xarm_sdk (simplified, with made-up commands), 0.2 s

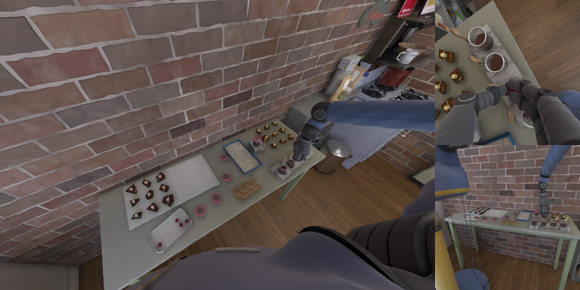R 595 -613 126, 12 -19 -97, -96 22 -16, 1, tips 0 -13 177, 15 9 177, -15 13 179. Base. Camera 131 -26 883, 64 -12 -76, -19 -98 -1
arm.set_servo_cartesian([594.8, -613.4, 125.6, -170.6, -8.8, -104.4])
arm.set_gripper_position(7)
arm.move_thumb(0.0, -12.8, 176.6)
arm.move_index(15.2, 9.2, 177.1)
arm.move_middle(-15.2, 12.9, 178.5)
base.move(0.0, 0.0, 0.0)

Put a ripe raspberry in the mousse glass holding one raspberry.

arm.set_servo_cartesian([598.0, -618.0, 121.5, -170.2, -9.2, -104.0])
arm.set_gripper_position(0)
arm.move_thumb(0.0, -11.2, 176.0)
arm.move_index(15.2, 9.1, 177.0)
arm.move_middle(-15.2, 10.1, 177.7)
base.move(0.1, 0.0, 0.0)
